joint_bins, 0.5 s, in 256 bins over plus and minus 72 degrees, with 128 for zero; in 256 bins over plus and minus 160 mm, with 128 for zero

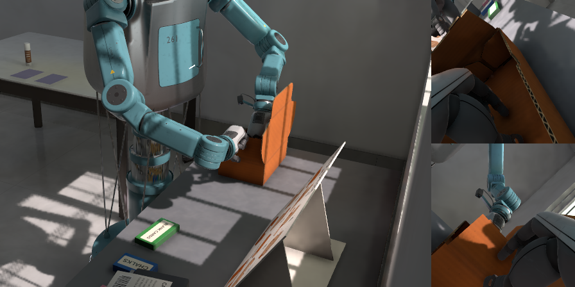R joints 42 26 -33 55 115 -87 -104, 469 -138 98, -4 63 -77, -16 76 63, 16, tips 15 26 125, 14 70 126, 6 43 75. L joints 51 27 -79 94 47 -44 -2, 430 11 18, 8 1 -100, -37 93 -2, 18, tips 15 -23 124, 15 -69 125, 6 -44 74. Torso joints 343. Base. Camera 1202 -1305 763, -52 74 -42, 80 59 5

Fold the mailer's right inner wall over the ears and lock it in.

133 126 115 136 109 137 144 42 128 128 128 128 127 128 128 128 128 128 128 128 128 128 128 128 43 128 128 128 128 128 128 128 128 128 128 128 128 128
